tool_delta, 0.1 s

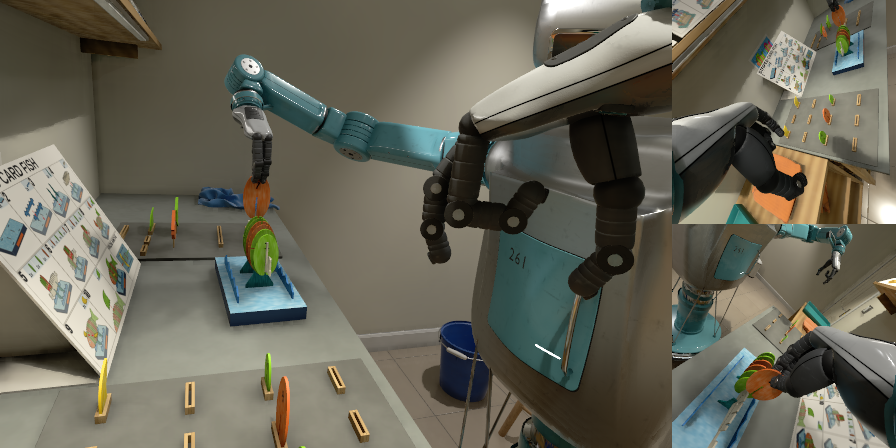R -141 157 842, 3 100 -5, 35 -6 -93, 0, tips 15 37 124, 23 54 125, 7 51 126. L 112 83 238, 0 100 0, 92 0 -39, 44, tips 15 -6 121, 15 -87 122, 6 -44 74. Base. Camera 399, 3 28 96, 100 -9 0

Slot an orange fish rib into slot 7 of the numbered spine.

R499500504500500500500t501505498i500498499m499497499 L500500500500500500501t500500500i500500500m500500499 B500500500
